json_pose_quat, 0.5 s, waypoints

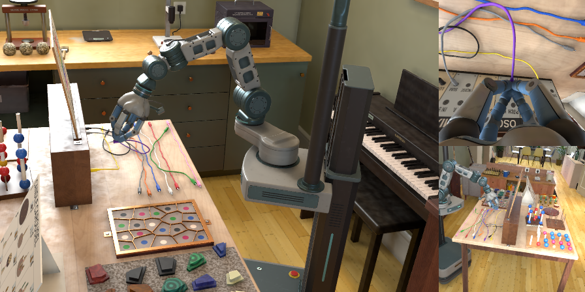R 596 154 130, 39 29 -88, 9 93 34, 3, tips 0 -12 159, 11 0 159, 0 10 157, -9 0 158. Base. Camera 37 1670 925, 12 -88 -45, -98 -17 7
{"arm": {"position": [0.596, 0.154, 0.130], "rotation": [0.187, 0.078, 0.966, 0.163], "gripper": 0.003, "thumb": [0.000, -0.012, 0.159], "index": [0.011, 0.000, 0.159], "middle": [0.000, 0.010, 0.157], "ring": [-0.009, 0.000, 0.158]}, "base": [0.000, 0.000, 0.000]}

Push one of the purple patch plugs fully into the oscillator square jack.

{"arm": {"position": [0.662, 0.168, 0.083], "rotation": [0.196, 0.107, 0.962, 0.157], "gripper": 0.000, "thumb": [0.000, 0.013, 0.143], "index": [-0.024, 0.000, 0.133], "middle": [0.000, -0.021, 0.135], "ring": [0.022, 0.000, 0.135]}}
